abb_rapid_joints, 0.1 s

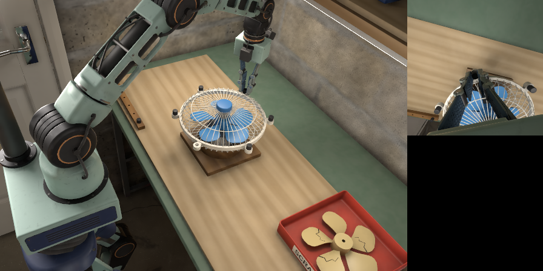R joints -12 48 8 68 -6 65 -10, 626 174 168, 0 0 -100, 50 -87 0, 14. Torso joints 393. Base. Camera 6 -619 913, 36 61 -70, 88 -47 5
MoveAbsJ [-12.0,47.7,7.7,67.7,-6.1,64.8,-10.2], vmax, fine, tool0;
g_MoveTo 14.2;
Set_torso [392.9];
Set_base [0.0,0.0,0.0];

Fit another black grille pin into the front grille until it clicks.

MoveAbsJ [-12.0,47.7,7.7,67.6,-6.1,64.9,-10.2], vmax, fine, tool0;
g_MoveTo 30.4;
Set_base [-0.2,-0.2,0.0];
